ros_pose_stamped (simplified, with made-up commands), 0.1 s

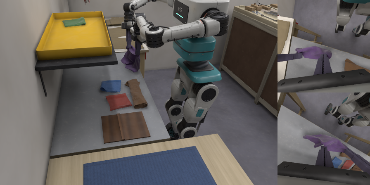R 388 -277 155, 7 29 -95, -36 90 25, 2. L 352 -155 155, -3 -29 -96, -38 89 -26, 2. Base. Camera 657 1172 756, -19 -80 -56, -97 22 1
right_pose: {position: {x: 0.3879, y: -0.2771, z: 0.1545}, orientation: {x: -0.177, y: 0.972, z: 0.140, w: 0.060}}
right_gripper: {position: 0.0019}
left_pose: {position: {x: 0.3520, y: -0.1547, z: 0.1548}, orientation: {x: 0.189, y: -0.970, z: 0.143, w: 0.043}}
left_gripper: {position: 0.0020}
base: {forward: 0.0000, left: 0.0000, turn_left: 0.000}

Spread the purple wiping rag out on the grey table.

right_pose: {position: {x: 0.3786, y: -0.2721, z: 0.1785}, orientation: {x: -0.142, y: 0.977, z: 0.147, w: 0.064}}
right_gripper: {position: 0.0000}
left_pose: {position: {x: 0.3491, y: -0.1481, z: 0.1779}, orientation: {x: 0.148, y: -0.978, z: 0.142, w: 0.026}}
left_gripper: {position: 0.0000}
